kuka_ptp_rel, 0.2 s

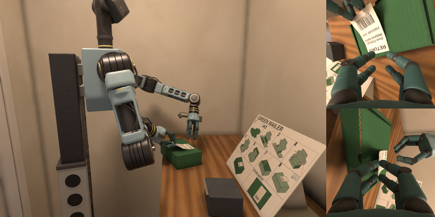R joints 9 23 -77 117 -40 -75 72, 360 23 897, 82 18 -54, 53 12 84, 0, tips 18 -9 130, 19 5 131, -19 2 129, -19 -13 130. L joints 69 25 -90 64 107 -73 -76, 491 60 898, -28 -42 -87, 25 84 -48, 22, tips 18 20 131, 19 -19 131, -19 -19 131, -19 19 131. Torso joints 781. Base. Camera 19 -887 1260, 30 94 -19, 95 -31 -1

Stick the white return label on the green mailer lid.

R: PTP_REL {A1 0.06, A2 -0.01, A3 0.07, A4 -0.07, A5 0.13, A6 0.07, A7 -0.02}
L: PTP_REL {A1 -0.26, A2 2.75, A3 -1.48, A4 10.22, A5 -5.63, A6 5.95, A7 7.12}
L: GRIP(22.1)
